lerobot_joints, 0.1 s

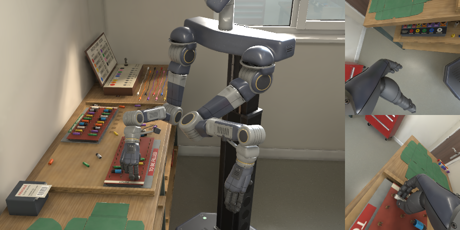R joints 4 16 -19 90 23 -73 -30, 487 -48 50, 0 -1 -100, 70 72 -1, 8, tips 15 35 124, 23 58 125, 6 58 125, -10 41 59, -22 41 53. L joints -20 55 84 109 -46 -103 -79, 342 380 134, -42 0 -91, -91 0 42, 96, tips 15 12 123, 21 -106 124, 4 -106 125, -13 -107 122, -28 -104 102. Torso joints 683. Base. Camera 1194 1031 965, -58 -68 -44, -76 65 -1
{"right_j1.pos": 3.5, "right_j2.pos": 16.2, "right_j3.pos": -19.2, "right_j4.pos": 90.1, "right_j5.pos": 23.1, "right_j6.pos": -73.1, "right_j7.pos": -29.6, "right_grip.pos": 8, "right_thumb_x.pos": 14.8, "right_thumb_y.pos": 35.2, "right_thumb_z.pos": 124.1, "right_index_x.pos": 23.3, "right_index_y.pos": 57.7, "right_index_z.pos": 125.5, "right_middle_x.pos": 5.9, "right_middle_y.pos": 58.0, "right_middle_z.pos": 125.2, "right_ring_x.pos": -9.9, "right_ring_y.pos": 41.4, "right_ring_z.pos": 59.5, "right_little_x.pos": -21.8, "right_little_y.pos": 41.0, "right_little_z.pos": 53.5, "left_j1.pos": -19.7, "left_j2.pos": 55.2, "left_j3.pos": 83.9, "left_j4.pos": 108.7, "left_j5.pos": -45.6, "left_j6.pos": -103.5, "left_j7.pos": -79.5, "left_grip.pos": 100, "left_thumb_x.pos": 15.0, "left_thumb_y.pos": 12.0, "left_thumb_z.pos": 123.1, "left_index_x.pos": 21.1, "left_index_y.pos": -105.7, "left_index_z.pos": 124.2, "left_middle_x.pos": 4.0, "left_middle_y.pos": -106.2, "left_middle_z.pos": 125.3, "left_ring_x.pos": -12.6, "left_ring_y.pos": -106.9, "left_ring_z.pos": 121.5, "left_little_x.pos": -28.1, "left_little_y.pos": -104.4, "left_little_z.pos": 102.2, "t1.pos": 682.9, "forward.pos": 0.0, "left.pos": 0.0, "turn_left.pos": 0.0}

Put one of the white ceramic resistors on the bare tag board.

{"right_j1.pos": 3.5, "right_j2.pos": 16.1, "right_j3.pos": -19.2, "right_j4.pos": 90.0, "right_j5.pos": 23.1, "right_j6.pos": -73.0, "right_j7.pos": -29.6, "right_grip.pos": 6, "right_thumb_x.pos": 14.8, "right_thumb_y.pos": 35.2, "right_thumb_z.pos": 124.1, "right_index_x.pos": 23.4, "right_index_y.pos": 57.7, "right_index_z.pos": 125.5, "right_middle_x.pos": 5.9, "right_middle_y.pos": 58.0, "right_middle_z.pos": 124.7, "right_ring_x.pos": -10.0, "right_ring_y.pos": 40.9, "right_ring_z.pos": 60.1, "right_little_x.pos": -21.1, "right_little_y.pos": 40.2, "right_little_z.pos": 54.1, "left_j1.pos": -19.7, "left_j2.pos": 55.2, "left_j3.pos": 83.9, "left_j4.pos": 108.7, "left_j5.pos": -45.6, "left_j6.pos": -103.5, "left_j7.pos": -79.5, "left_grip.pos": 100, "left_thumb_x.pos": 15.0, "left_thumb_y.pos": 12.0, "left_thumb_z.pos": 123.1, "left_index_x.pos": 21.1, "left_index_y.pos": -105.6, "left_index_z.pos": 124.2, "left_middle_x.pos": 4.0, "left_middle_y.pos": -106.2, "left_middle_z.pos": 125.3, "left_ring_x.pos": -12.6, "left_ring_y.pos": -106.9, "left_ring_z.pos": 121.5, "left_little_x.pos": -28.2, "left_little_y.pos": -104.4, "left_little_z.pos": 102.2, "t1.pos": 682.9, "forward.pos": -0.1, "left.pos": 0.1, "turn_left.pos": 0.0}
